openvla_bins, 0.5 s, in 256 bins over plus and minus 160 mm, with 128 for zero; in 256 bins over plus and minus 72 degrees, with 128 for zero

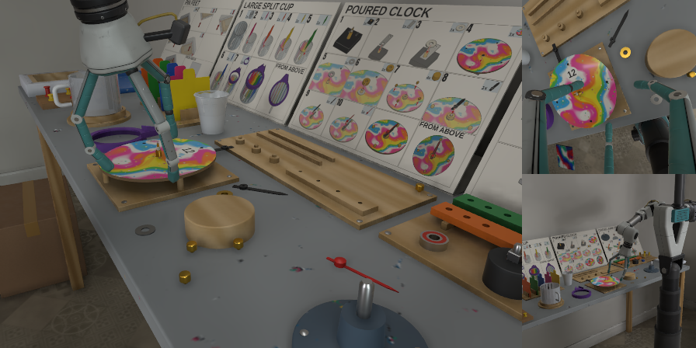R -160 -26 616, 10 78 62, -34 62 -71, 111, tips 0 -62 200, 53 31 200, -53 30 200. Camera 284, 0 -92 -39

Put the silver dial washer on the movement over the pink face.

133 163 83 126 128 129 95 128 144 121 114 120 119 142 120 118
